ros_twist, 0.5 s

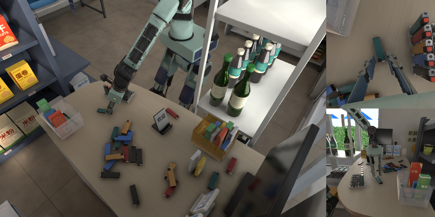R 609 93 40, 25 -34 -91, -81 -58 0, 34. Base. Camera 874 769 866, -43 -47 -77, -74 67 0

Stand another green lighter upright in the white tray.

twist: {linear: {x: -0.002, y: 0.003, z: -0.029}, angular: {x: 0.00, y: 0.00, z: 0.04}}
gripper: {position: 0.034}
cmd_vel: {linear: {x: 0.000, y: 0.000}, angular: {z: 0.000}}
